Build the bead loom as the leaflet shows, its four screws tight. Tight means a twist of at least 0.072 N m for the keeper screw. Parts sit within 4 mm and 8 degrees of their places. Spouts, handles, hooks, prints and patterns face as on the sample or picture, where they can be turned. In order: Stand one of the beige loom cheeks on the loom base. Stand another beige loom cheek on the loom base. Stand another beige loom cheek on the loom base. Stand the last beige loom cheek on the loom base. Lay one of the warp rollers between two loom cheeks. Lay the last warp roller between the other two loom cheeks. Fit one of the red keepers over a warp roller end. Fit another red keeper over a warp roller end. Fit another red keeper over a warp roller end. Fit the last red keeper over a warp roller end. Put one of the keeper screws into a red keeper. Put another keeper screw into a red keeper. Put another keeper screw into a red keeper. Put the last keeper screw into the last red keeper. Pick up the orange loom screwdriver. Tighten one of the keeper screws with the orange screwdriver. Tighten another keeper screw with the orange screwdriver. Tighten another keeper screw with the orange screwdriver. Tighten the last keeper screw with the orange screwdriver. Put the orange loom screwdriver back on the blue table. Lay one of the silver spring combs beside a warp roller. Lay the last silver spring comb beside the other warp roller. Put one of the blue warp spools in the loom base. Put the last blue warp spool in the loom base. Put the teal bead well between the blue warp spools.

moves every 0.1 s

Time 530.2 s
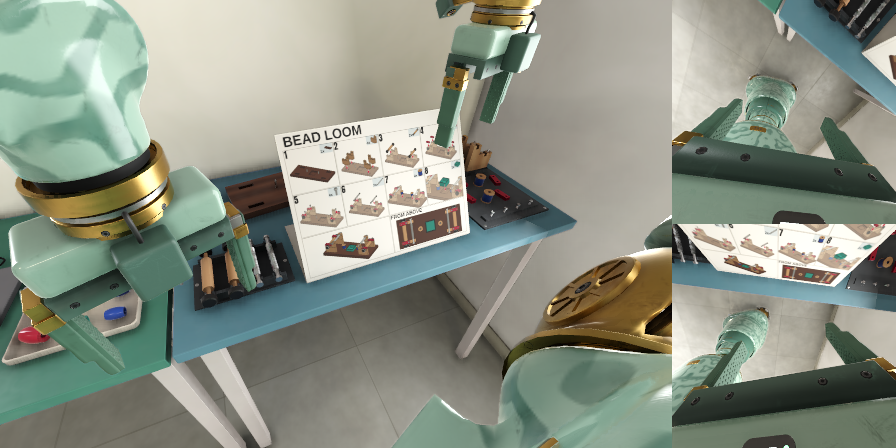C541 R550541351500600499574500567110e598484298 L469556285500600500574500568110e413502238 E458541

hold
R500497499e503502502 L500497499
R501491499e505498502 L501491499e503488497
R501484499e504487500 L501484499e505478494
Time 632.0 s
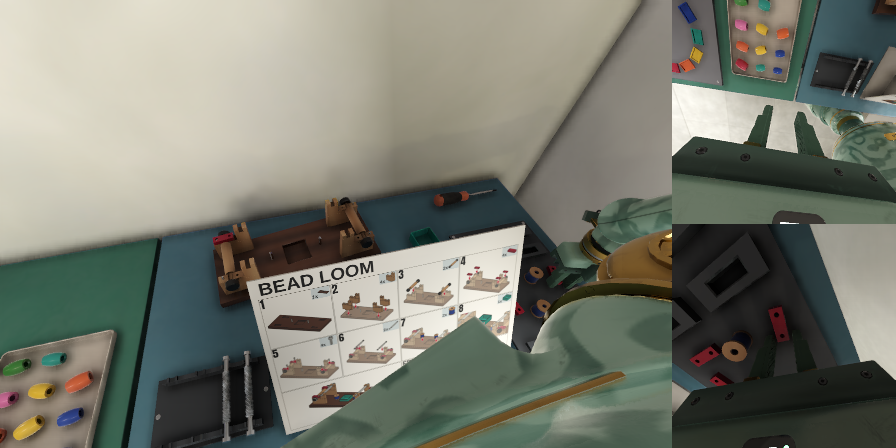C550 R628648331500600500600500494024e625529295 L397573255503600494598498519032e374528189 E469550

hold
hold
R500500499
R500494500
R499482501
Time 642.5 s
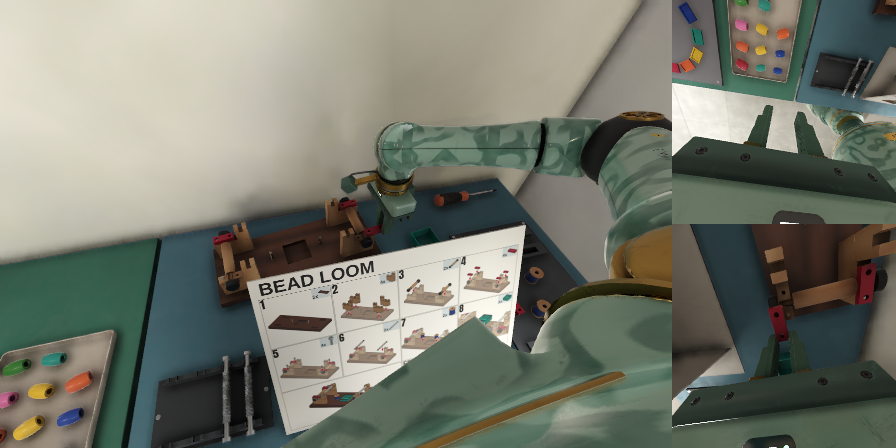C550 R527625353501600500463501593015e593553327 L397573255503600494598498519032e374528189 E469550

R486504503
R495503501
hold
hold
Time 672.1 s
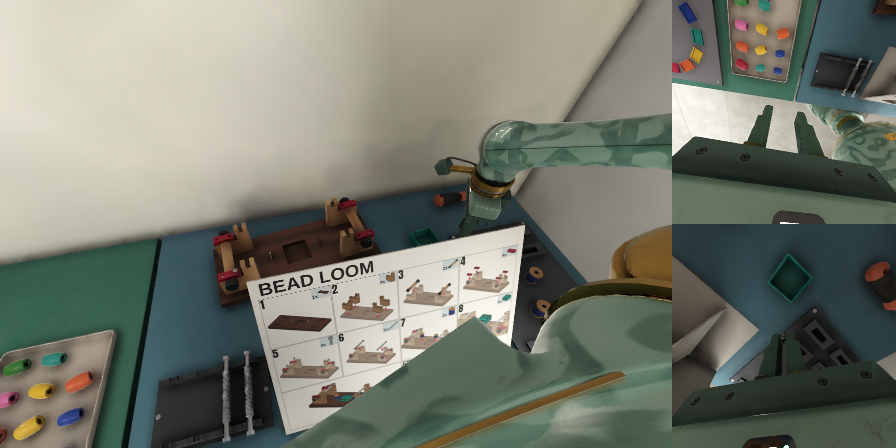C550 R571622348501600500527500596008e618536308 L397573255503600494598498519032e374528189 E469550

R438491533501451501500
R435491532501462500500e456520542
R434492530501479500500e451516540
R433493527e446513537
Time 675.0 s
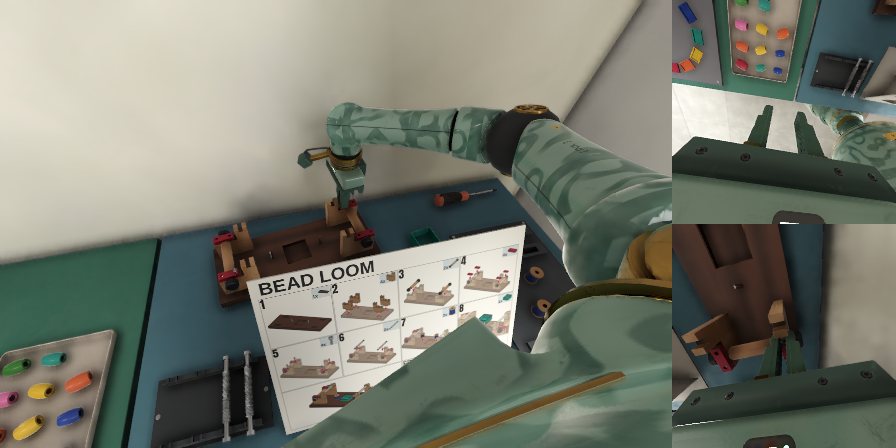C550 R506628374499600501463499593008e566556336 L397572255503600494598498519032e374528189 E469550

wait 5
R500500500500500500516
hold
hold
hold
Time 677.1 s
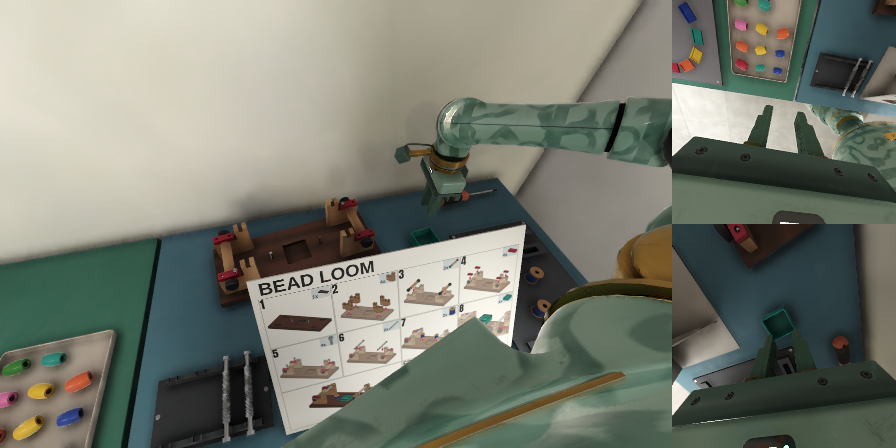C550 R558620361499600500491500600024e610541316 L397572255503600494598498519032e374528189 E469550

R565505467499515499500
R562506462499515500500
R560507459499515500500e526472456
R557508455499515500500e521474456
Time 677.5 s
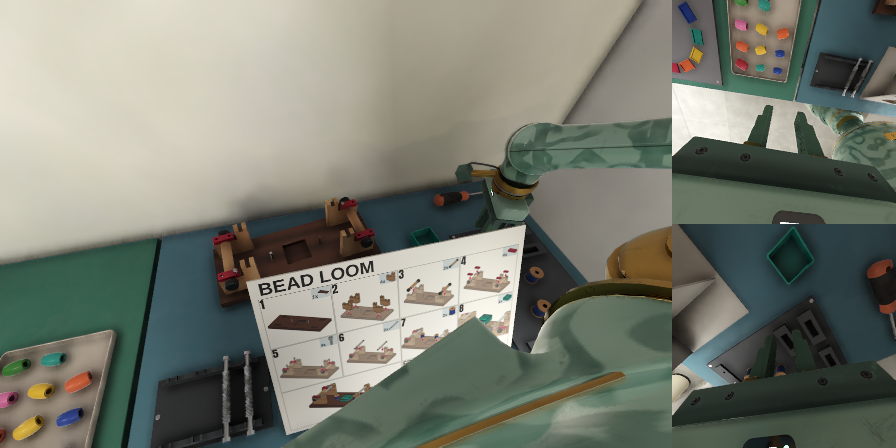C550 R584623346499600499513501599024e624530299 L397572255503600494598498519032e374528189 E469550

R554509453499514499500
R552511450499514499500
R549512448500513499500
R547513446500511500500e505482465
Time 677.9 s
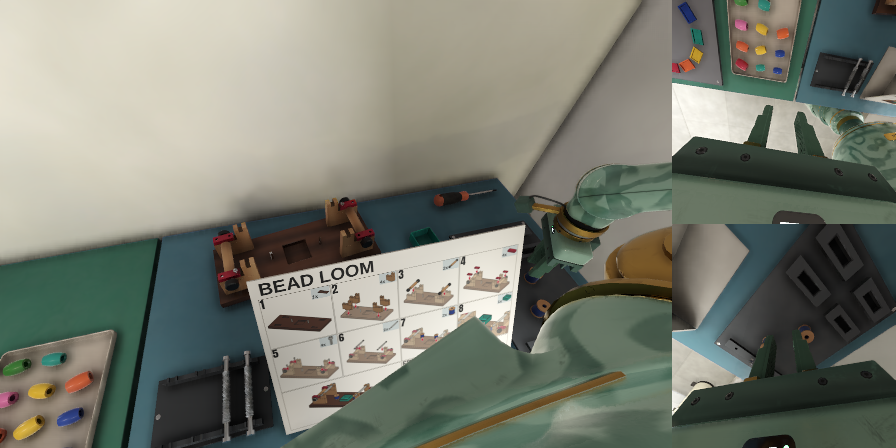C550 R603627328499600499531501595024e629520282 L397573255503600494598498519032e374528189 E469550

R544514446499510500500e504488467
R538516451499507500500e503494474
R530517458499504500500e502498483
R520516472
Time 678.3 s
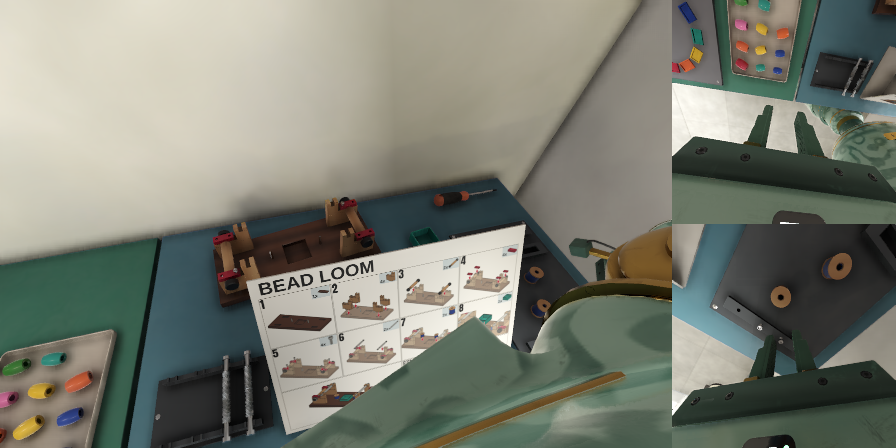C550 R622634306499600499543502590024e630516271 L397572255503600495598498519032e374528189 E469550

R511513484
R504507493500500499500
hold
R500500500
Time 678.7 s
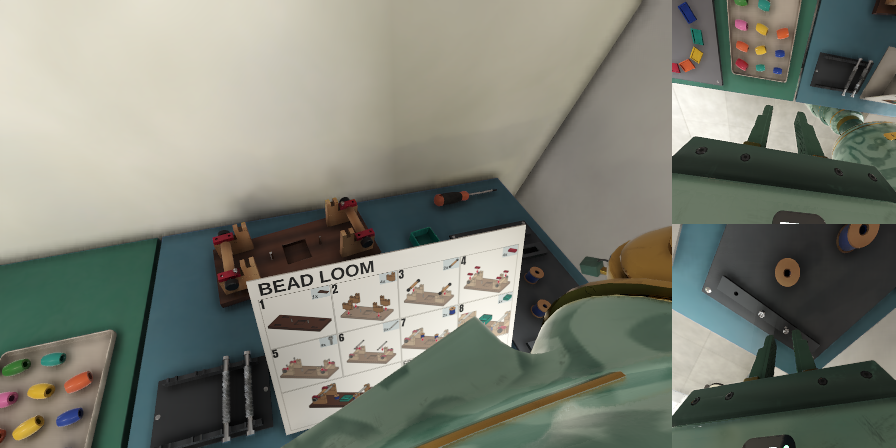C550 R625638301500600499543501590024e631517271 L397572254503600494598498519032e374528189 E469550

hold
hold
R501505502
R501510502
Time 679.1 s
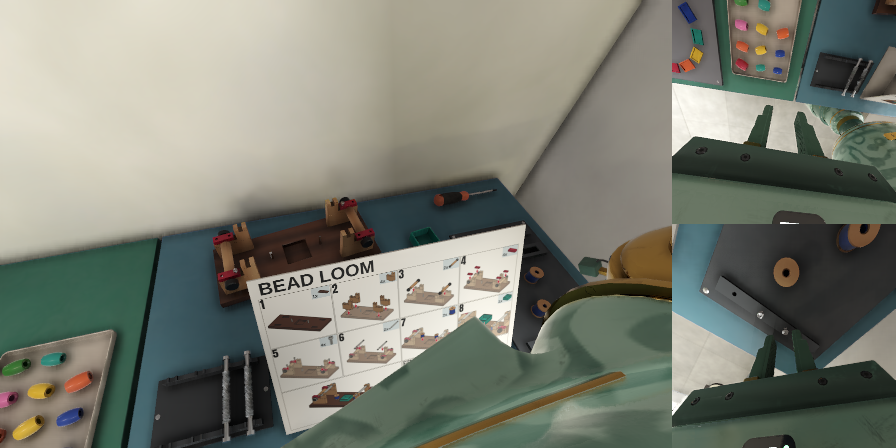C550 R625639302500600499543501590024e631518272 L397572255503600494598498519032e374528189 E469550

R500514502
R500514501501500500500
R500511500
R500506500
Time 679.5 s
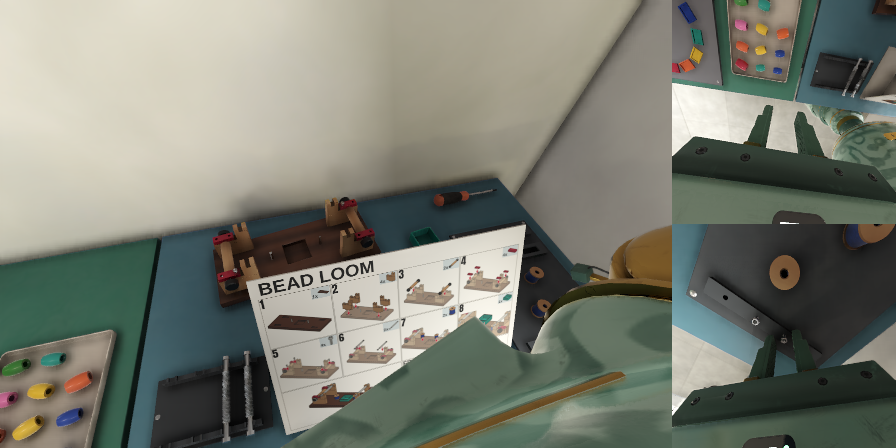C550 R625645302500600499543501590024e631522276 L397572254503600494598498519032e374528189 E469550

hold
hold
hold
R500500500500500500476
hold
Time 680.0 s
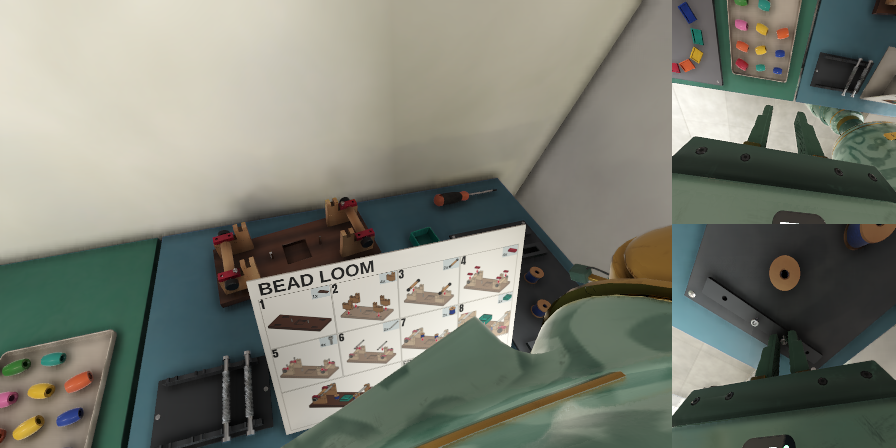C550 R625645302500600499543501590013e631522276 L397572255503600494598498519032e374528189 E469550

hold
hold
R500494500e501498493
R500485502e501491487
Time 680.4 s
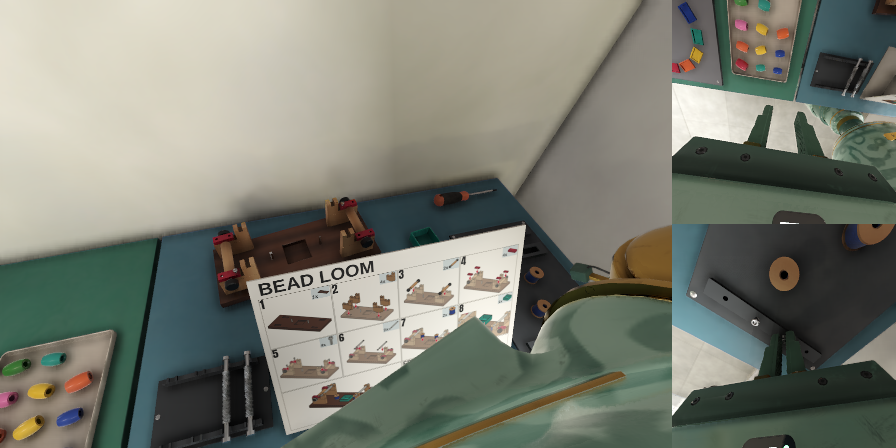C550 R625644302500600499543501590008e631522275 L397573255503600494598498519032e374528189 E469550

R495478511500499500500
R486477527500497500500
R477479543500494500500
R471483554499492500500e497507523
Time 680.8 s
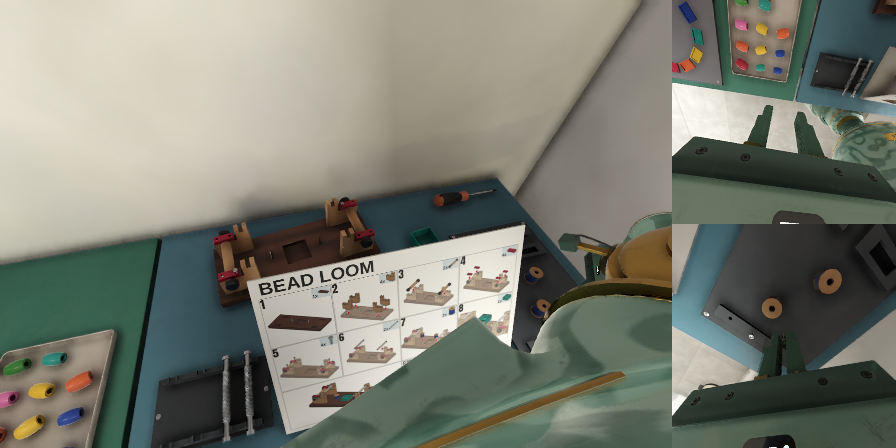C550 R618634315500600499538501593008e630519276 L397573255503600494598498519032e374528189 E469550

R467486558500490500500e496515528
R464488558500488500500e494518533
R460489555500486500500e492520534
R456490553501486500500
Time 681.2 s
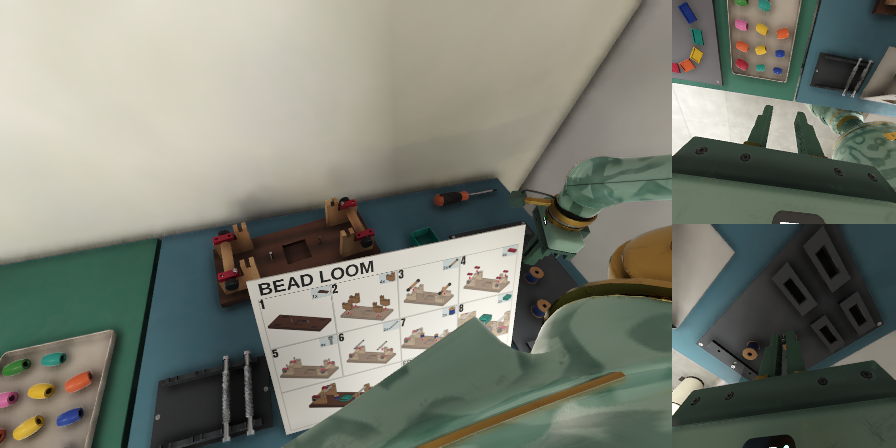C550 R605630336500600498523502597008e628525289 L397572255503600494598498519032e374528189 E469550

R451490548501486500500
R446489542500485500500
R442489534500485500500
R438488527500485500500
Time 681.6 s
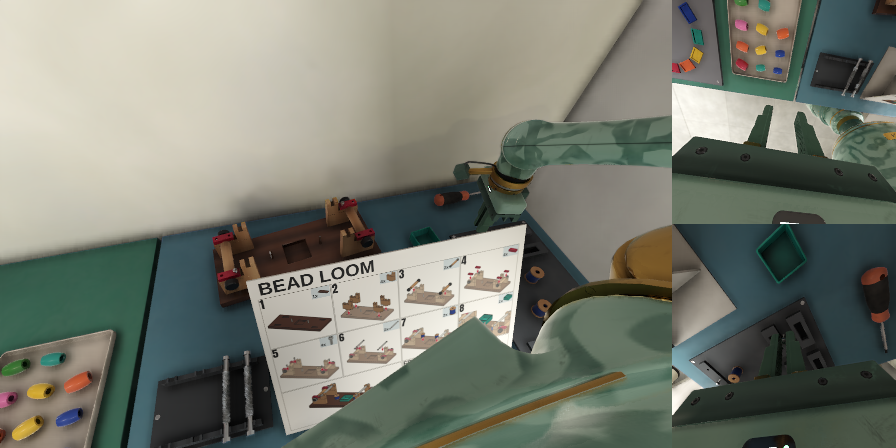C550 R579624355500600499499501600008e621534304 L397572254503600494598498519032e374528189 E469550

R435488518500485501500
R433489510500485501500
R432490503501486500500e470513531
R431490497501487500500e466511531
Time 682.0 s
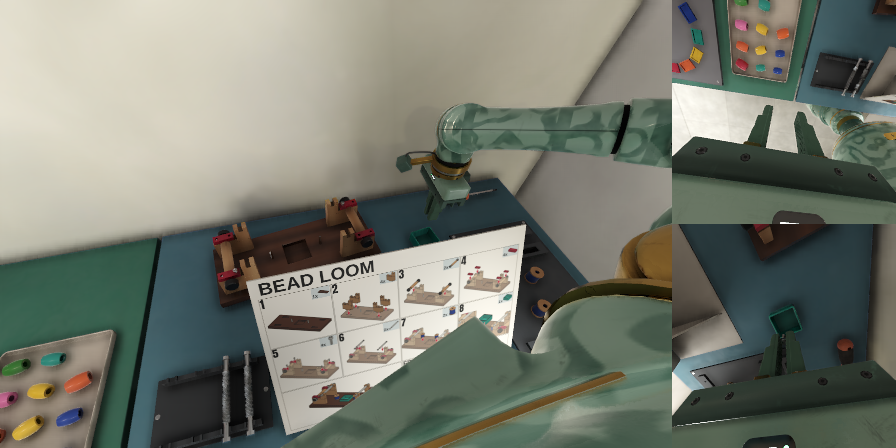C550 R551620359501600499478501598008e609542318 L397572255503600494598498519032e374528189 E469550

R432491492500488500500e463510530
R433494487499489500500
R438497486500491501500
R445501487500495501500
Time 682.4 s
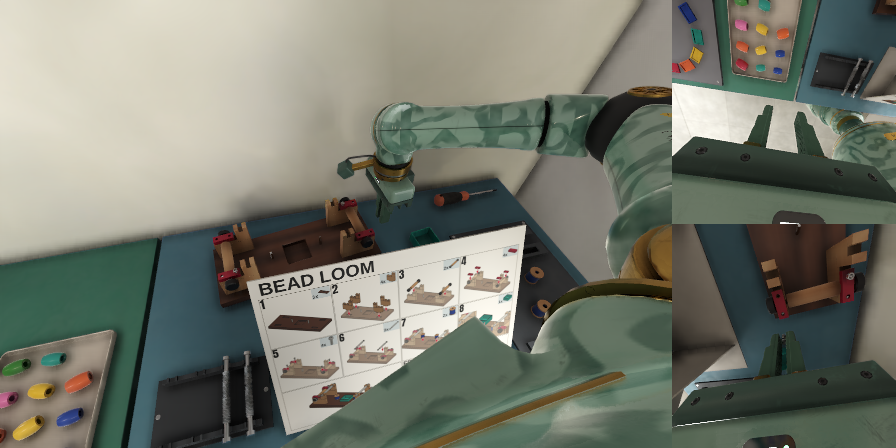C550 R525618354501600499464501593008e593546329 L397573254503600494598498519032e374528189 E469550

R459505489500498501500
R475509493
R489509496
R497505498500500500500
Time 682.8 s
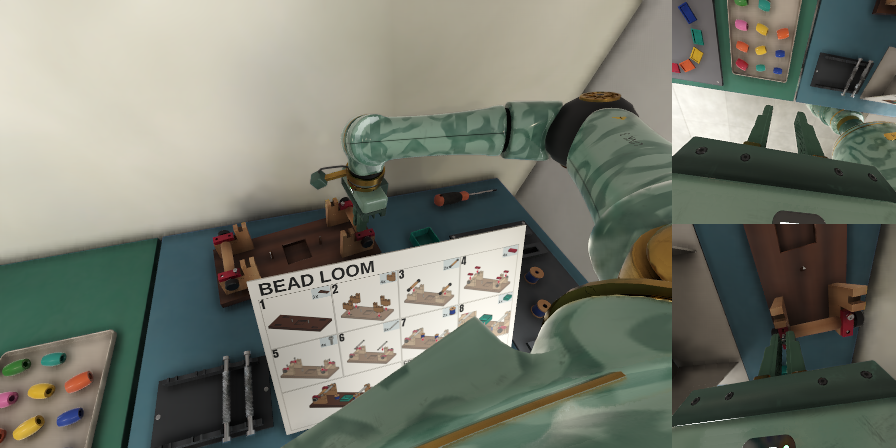C550 R515621351501600499463501593008e583550333 L397572255503600494598498519032e374528189 E469550

hold
hold
hold
R501502499
R501504499
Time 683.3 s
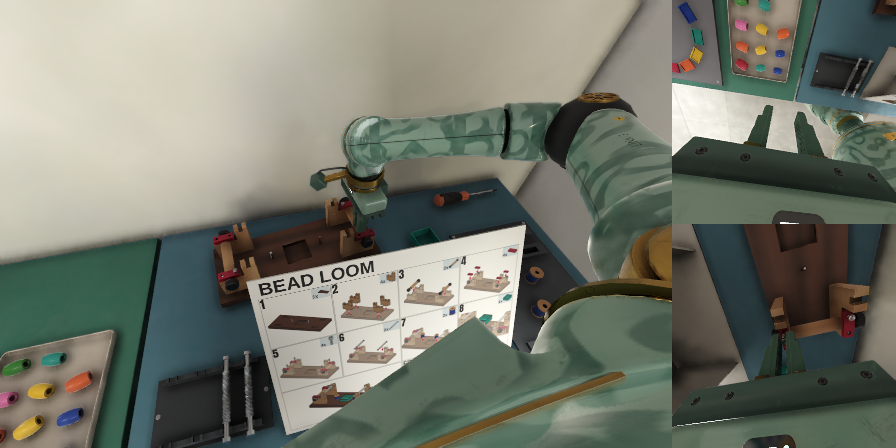C550 R515622351501600499463501593008e583550333 L397572255503600494598498519032e374528189 E469550

R501506499
R500506500
R500506499
R500505499
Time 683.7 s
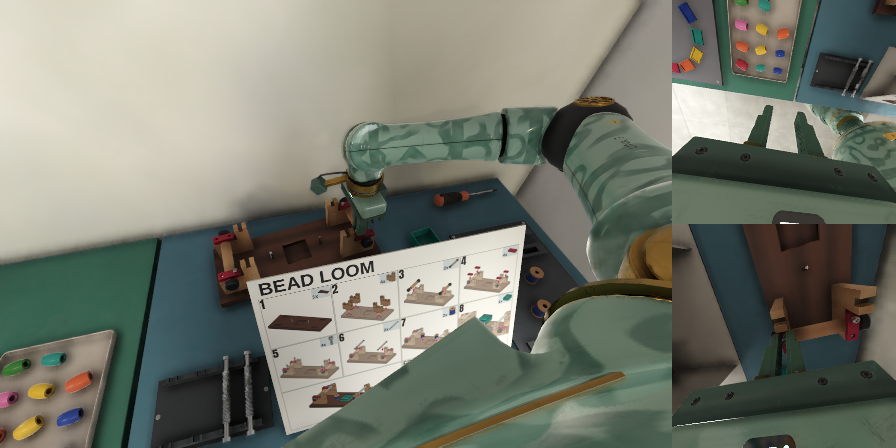C550 R515625351501600499463501593008e583551333 L397572255503600494598498519032e374528189 E469550

R501505500
R501505500
R500506500
R500506500
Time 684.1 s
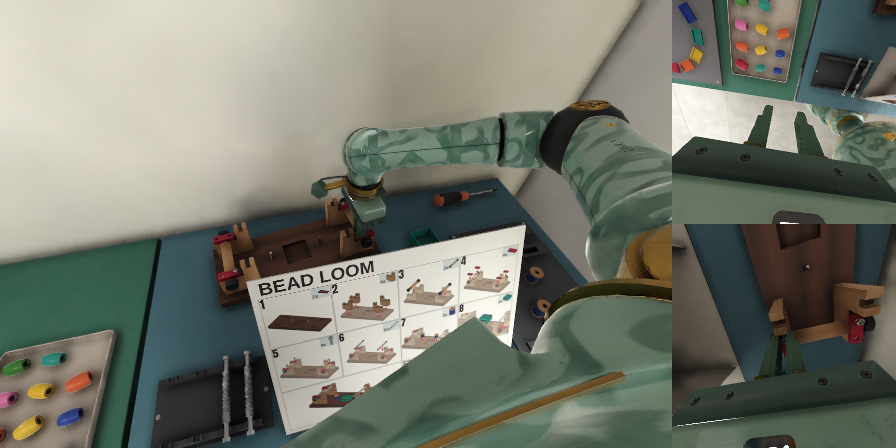C550 R515627351501600499463501593008e582552333 L397572255503600494598498519032e374528189 E469550

R500506500
hold
R500500500
hold
hold
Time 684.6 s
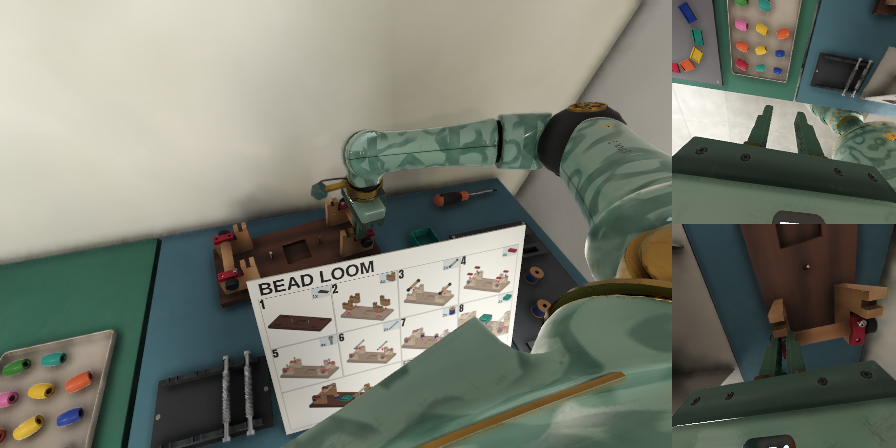C550 R515628351501600499463501593008e582553333 L397572255503600494598498519032e374528189 E469550

hold
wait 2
R500500499
R499501498
R500501498
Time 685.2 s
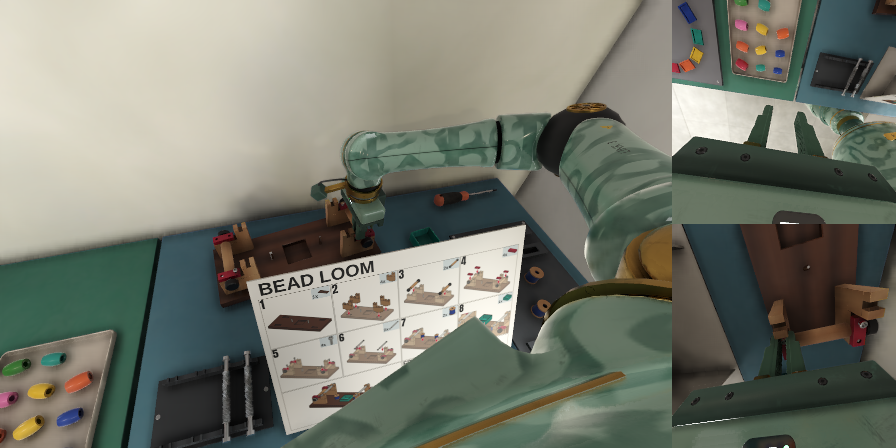C550 R515628351501600499463501593008e582553333 L397572255503600494598498519032e374528189 E469550

R501500499
R502500500
hold
R501500501
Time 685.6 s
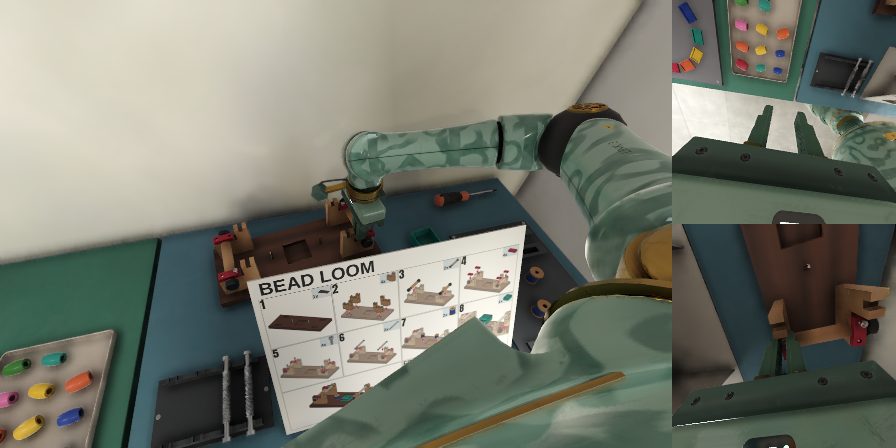C550 R515628351501600499463501593008e582553332 L397573255503600494598498519032e374528189 E469550

R500500501
hold
R500500500
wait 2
R500500499500500500516
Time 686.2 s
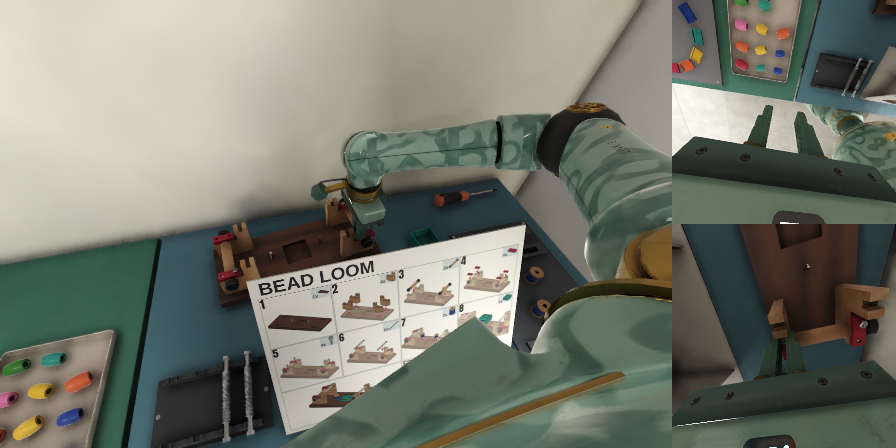C550 R515628351501600499463501593008e582553333 L397572255503600494598498519032e374528189 E469550

hold
hold
hold
R501494500
R503484500
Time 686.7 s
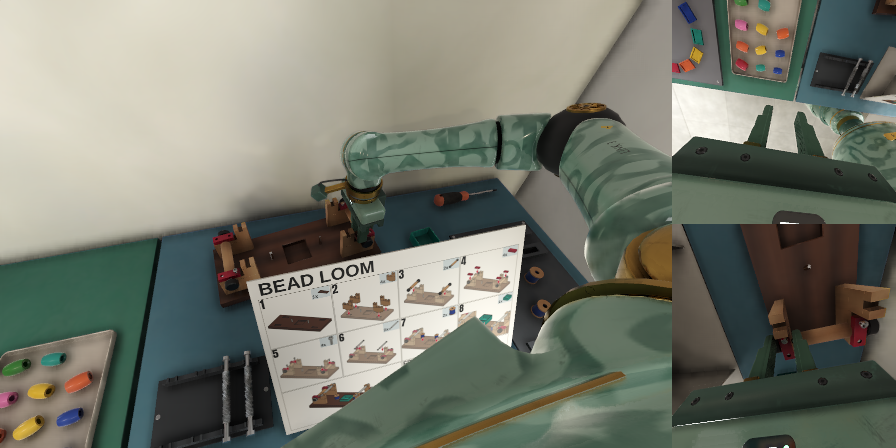C550 R515628351501600499463501593024e582553333 L397572255503600494598498519032e374528189 E469550

R514479503500501500500
R532482508500502500500
R550489512500506500500
R564496512500509500500
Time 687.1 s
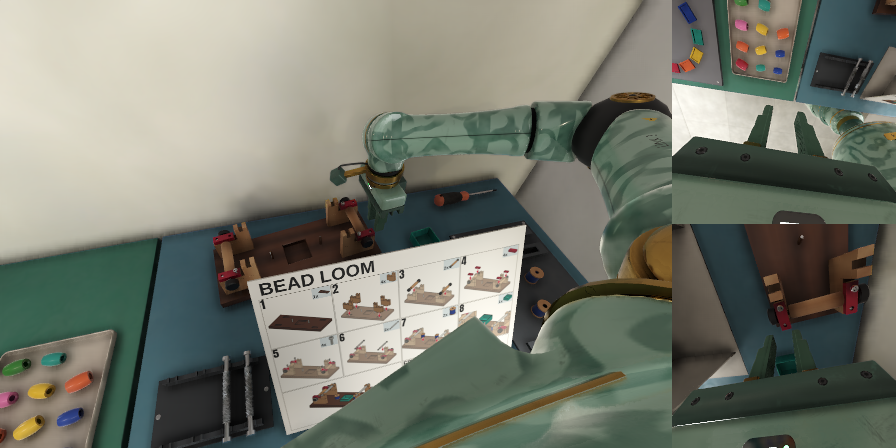C550 R527621354501600499467501594024e593548329 L397573255503600494598498519032e374528189 E469550

R570502510500512500500
R572504508500514500500
R572506502500515500500
R573507495500516500500
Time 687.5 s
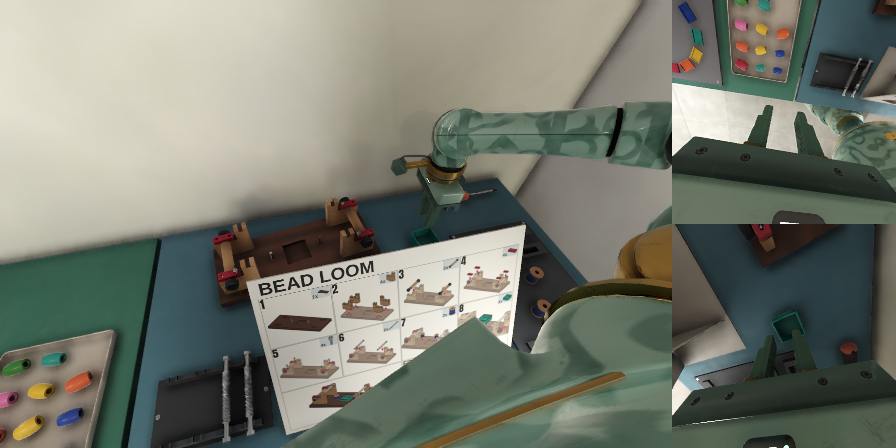C550 R556622357500600499486501599024e610542316 L397572255503600494598498519032e374528189 E469550

R571508485500517499500
R568508475500517499500
R562508465500516500500
R556508456500516500500e522475458
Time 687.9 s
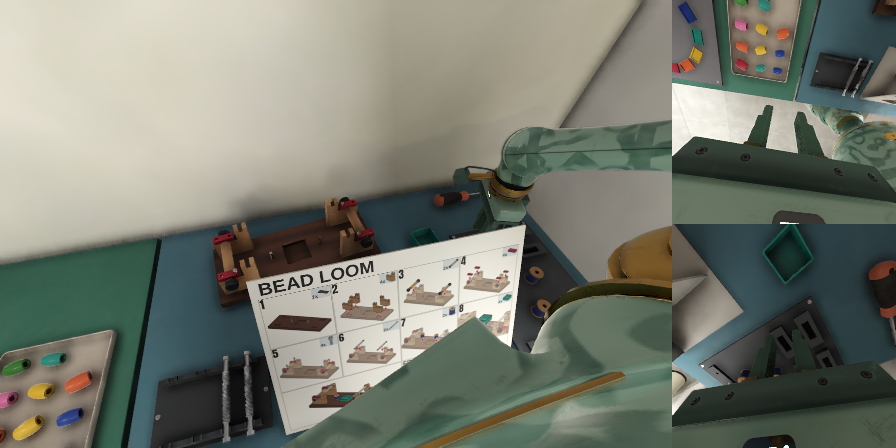C550 R585626348500600499510501600024e623532301 L397572255503600494598498519032e374528189 E469550

R550508448500516499500
R543507442500516500500
R538508438499514500500e510475459
R533509436499513500500e507479461
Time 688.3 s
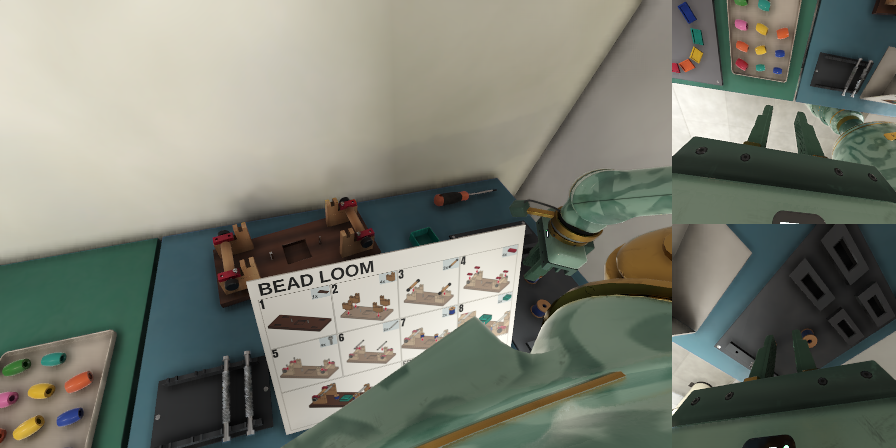C550 R604630325500600499532501595024e629521283 L397572255503600494598498519032e374528189 E469550

R528511439500510500500e504484467
R523513445500507500500e502489475
R516515458e502498483
R509515475e502503493
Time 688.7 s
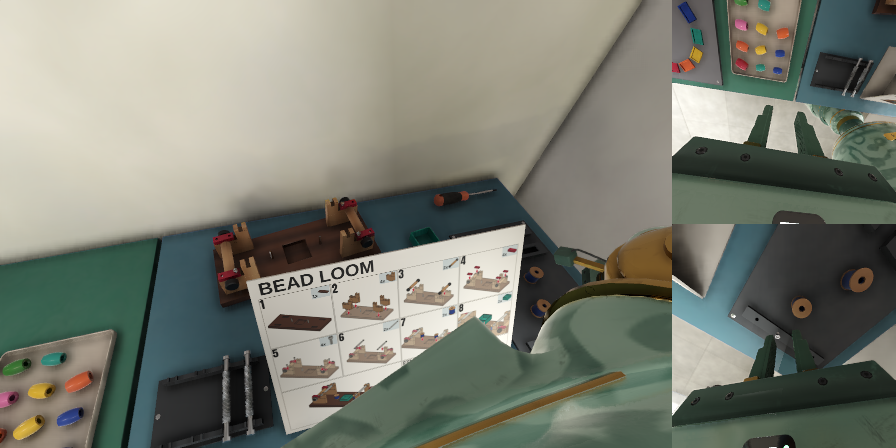C550 R613635302499600500542500591024e630516272 L397572255503600494598498519032e374528189 E469550

R504511489
R502506496
hold
hold
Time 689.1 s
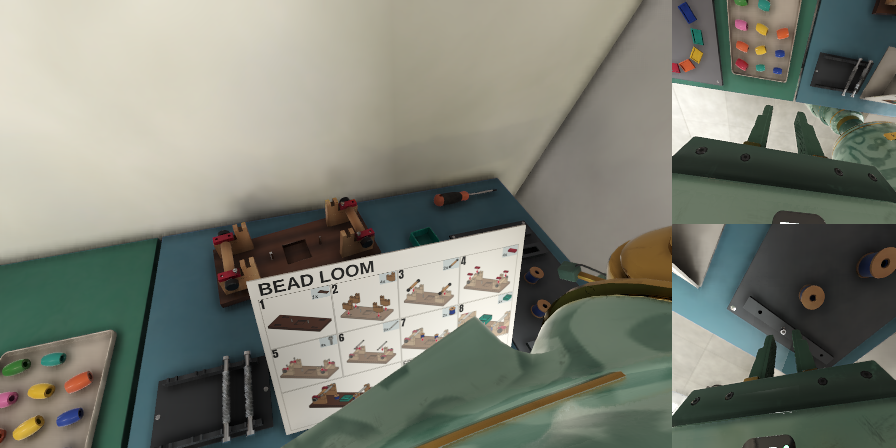C550 R615638299500600499542501591024e631518272 L397572255503600494598498519032e374528189 E469550

hold
R500504500500501500500
R499510500
R499513500
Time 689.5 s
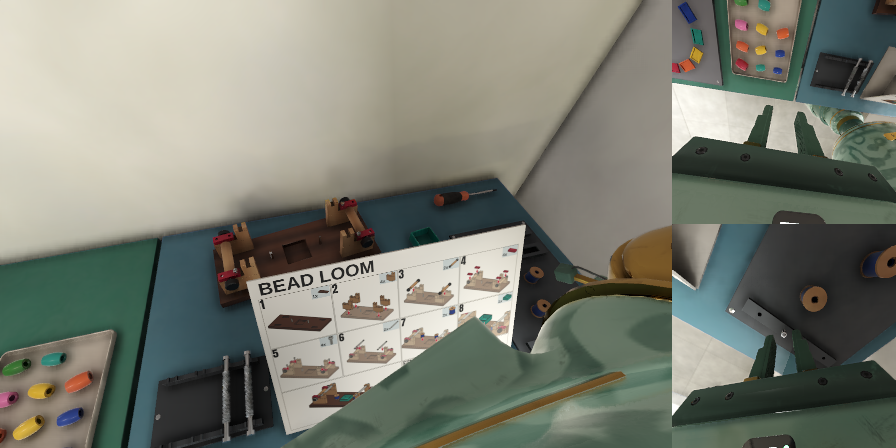C550 R614641299500600499543501590024e631520273 L397572255503600494598498519032e374528189 E469550

R500513500
R500509500
R500506499
hold
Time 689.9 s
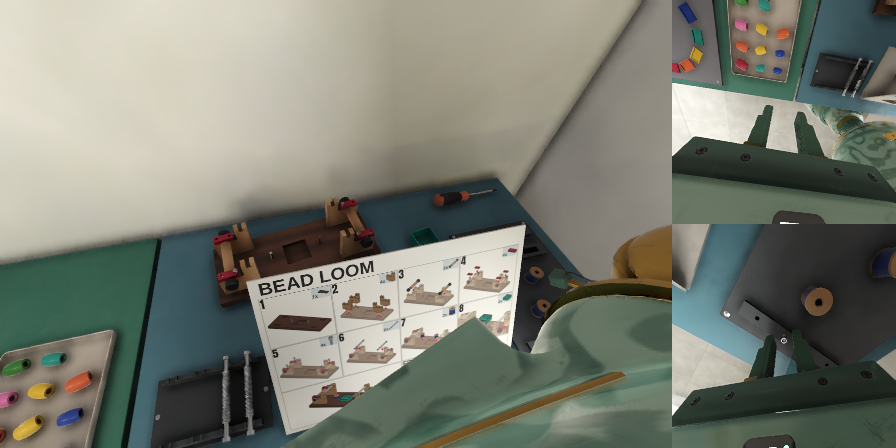C550 R614645299500600499543501590024e631523276 L397572255503600494598498519032e374528189 E469550

hold
hold
R500499500500500500476
hold
hold
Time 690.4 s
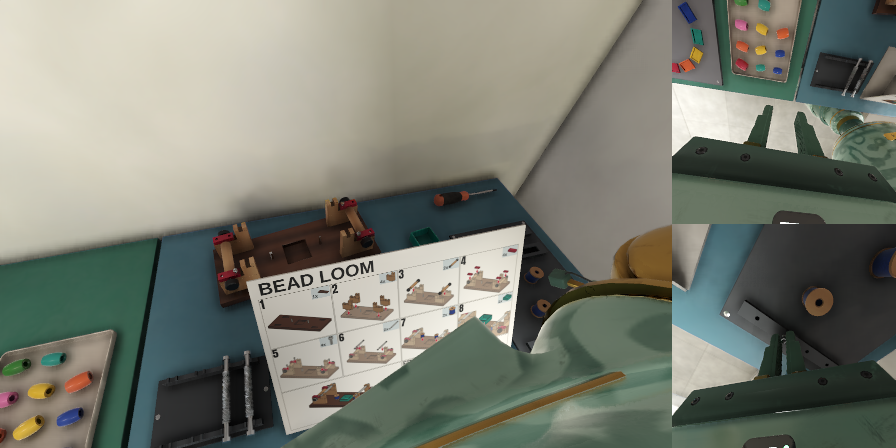C550 R614644299500600499543501590008e631523276 L397572255503600494598498519032e374528189 E469550

hold
R500494500
R500483501
R499473509e498481490
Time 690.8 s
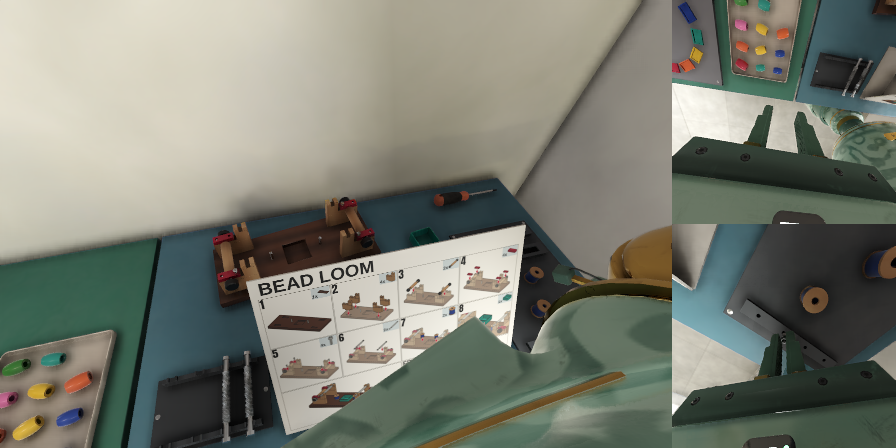C550 R614640300500600499543501590008e631520274 L397572255503600494598498519032e374528189 E469550

R496465524500499500500e497480494
R492467541499497500500e497487505
R486475555499495500500e497501520
R478485562500494500500e496513532
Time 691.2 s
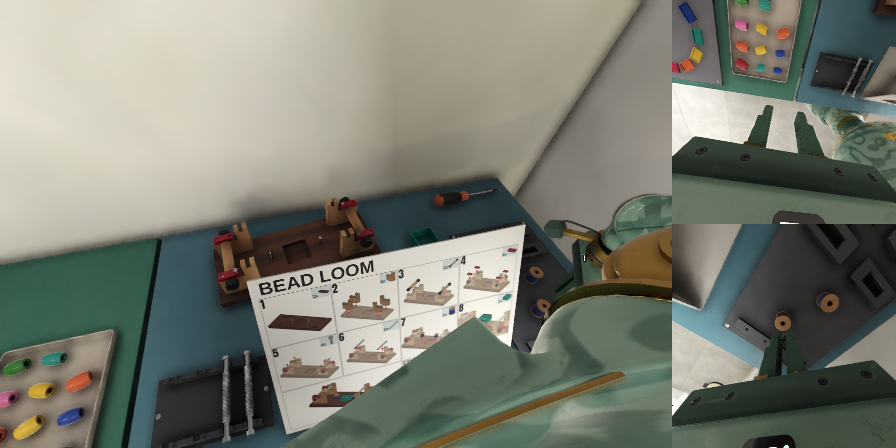C550 R610628318500600498538502592008e630516276 L397573255503600494598498519032e374528189 E469550

R470491563500494500500e495520538
R461494556500493500500e494524537
R452493548501493500500
R444493539501492500500
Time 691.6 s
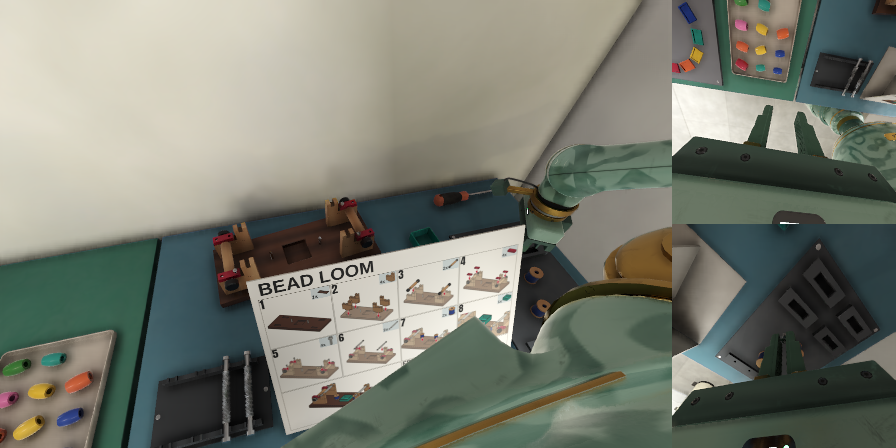C550 R593625340500600498529502596008e626525292 L397573255503600494598498519032e374528189 E469550

R439493531500492500500
R435494524500492501500
R433493519500491501500
R433493515500491500500
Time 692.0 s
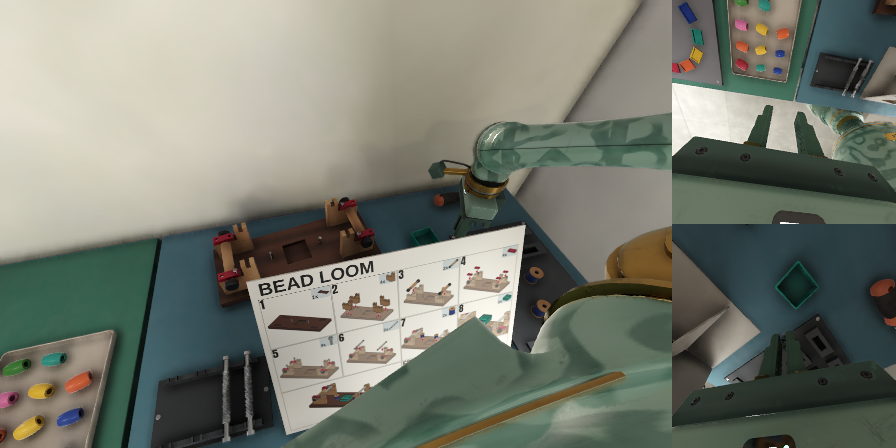C550 R565622349500600498516502599008e618536307 L397573255503600494598498519032e374528189 E469550

R433493513500491500500
R432494511500491501500
R431493510500491501500e457520536
R431493509500492500500
